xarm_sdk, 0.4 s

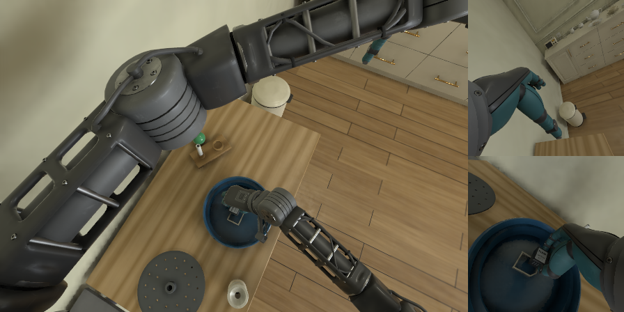R 333 45 845, 0 -1 -100, 18 98 -1, 30, tips 15 25 124, 23 70 125, 6 70 125, -10 42 56. L 680 -135 1270, 18 2 -98, -98 -5 -18, 96, tips 15 12 123, 21 -106 124, 4 -106 125, -13 -107 122. Base. Camera 213 16 1615, 35 10 -93, 29 -96 0
right.set_servo_cartesian([332.8, 44.5, 844.8, -179.6, -0.1, 169.9])
right.set_gripper_position(266)
right.move_thumb(14.6, 24.8, 123.8)
right.move_index(23.3, 69.6, 125.3)
right.move_middle(5.8, 70.0, 124.5)
right.move_ring(-9.8, 42.5, 56.3)
left.set_servo_cartesian([679.8, -135.3, 1270.3, -169.4, 0.3, -86.9])
left.set_gripper_position(850)
left.move_thumb(15.1, 12.0, 123.1)
left.move_index(21.1, -105.7, 124.2)
left.move_middle(4.0, -106.2, 125.3)
left.move_ring(-12.5, -106.9, 121.5)
base.move(0.0, 0.0, 0.0)

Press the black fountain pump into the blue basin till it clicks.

right.set_servo_cartesian([327.7, 47.5, 839.7, -179.7, -0.1, 169.9])
right.set_gripper_position(135)
right.move_thumb(17.5, 55.8, 112.8)
right.move_index(21.6, 53.2, 120.8)
right.move_middle(5.4, 55.3, 119.3)
right.move_ring(-9.7, 42.1, 56.6)
left.set_servo_cartesian([680.0, -135.4, 1270.4, -169.4, 0.3, -87.0])
base.move(-0.1, 0.0, 0.0)
